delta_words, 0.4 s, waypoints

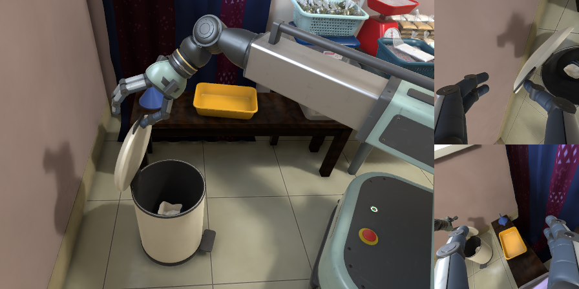R 261 186 884, -87 44 21, 33 21 92, 126, tips 0 -75 146, 12 74 147, -12 74 147. L -159 421 531, -68 70 -21, 67 71 20, 59, tips 0 38 146, 12 -38 146, -12 -38 146. Camera 934, 5 68 73, 100 -7 0

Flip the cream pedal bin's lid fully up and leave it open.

R right 0 L left 47 up 7 away 9 ccw 2 close 1t500499500i500500500m500500500
